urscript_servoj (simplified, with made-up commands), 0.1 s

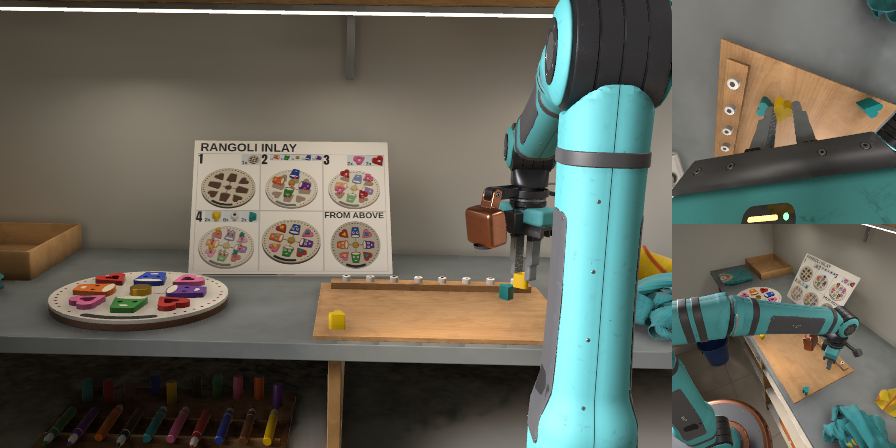R joints -17 -5 115 0 70 -128, 565 152 66, 0 0 -100, -58 -82 0, 23. Camera -779 -64 404, 90 39 -19, 40 -92 2
servoj([-0.2939, -0.0877, 2.0069, -0.0016, 1.2185, -2.2314])
rq_move(201)

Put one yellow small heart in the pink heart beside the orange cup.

servoj([-0.4435, -0.1121, 2.0048, -0.0021, 1.2466, -1.8461])
rq_move(203)
